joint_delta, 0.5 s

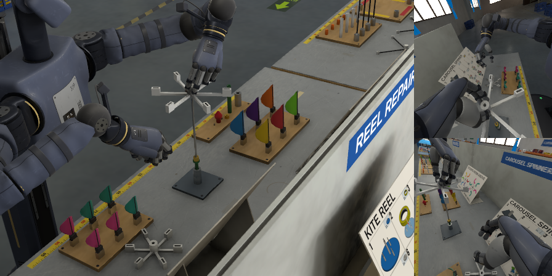R joints 96 71 -73 128 102 -63 43, 417 -156 269, -17 38 -91, 91 42 0, 33, tips 15 23 124, 24 70 125, 6 70 125, -10 40 66, -21 39 59. L joints 93 41 -62 95 123 -87 -6, 443 92 327, -33 -9 -94, -25 97 0, 14, tips 14 -30 124, 24 -59 125, 6 -59 125, -10 -43 56, -22 -42 51. Torso joints 546. Base. Camera 983 -1290 1139, -29 78 -55, 95 31 -5

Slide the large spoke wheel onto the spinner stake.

R500500500500500500500501t500500500i500500500m500500500r500500500l500500500 L479509498523480521490486t501488497i498507497m500504498r500500500l501500501 B500500500
